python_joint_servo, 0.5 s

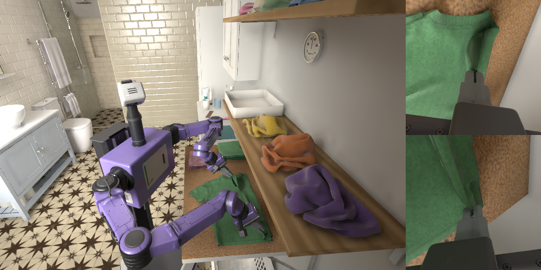R joints 87 36 92 94 -98 -68 -33, 646 -67 908, 58 28 -77, 69 33 64, 2. L joints 92 51 93 139 2 136 -35, 444 178 945, 61 29 -74, 67 32 67, 2. Torso joints 663. Base. Camera 667 -671 1647, -35 81 -47, 93 38 -3
right.servo_j([1.513, 0.627, 1.613, 1.637, -1.712, -1.180, -0.568])
right.gripper.move(0.002)
left.servo_j([1.598, 0.885, 1.619, 2.418, 0.039, 2.376, -0.603])
left.gripper.move(0.002)
torso.move(0.663)
base.move(0.000, 0.000, 0.000)

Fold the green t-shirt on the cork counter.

right.servo_j([1.474, 0.653, 1.610, 1.679, -1.764, -1.163, -0.547])
right.gripper.move(0.000)
left.servo_j([1.490, 0.859, 1.538, 2.449, -0.051, 2.345, -0.490])
left.gripper.move(0.000)
